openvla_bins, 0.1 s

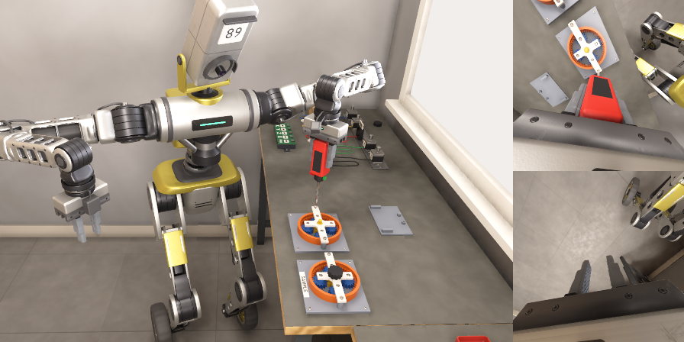R -396 145 1011, -4 86 51, 58 -39 71, 30. L 180 -30 1188, -3 86 51, -77 -34 54, 42. Base. Camera 773, 4 -86 -51

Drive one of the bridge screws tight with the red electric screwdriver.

128 128 128 128 128 128 69 128 129 128 128 128 128 74 128 128 128
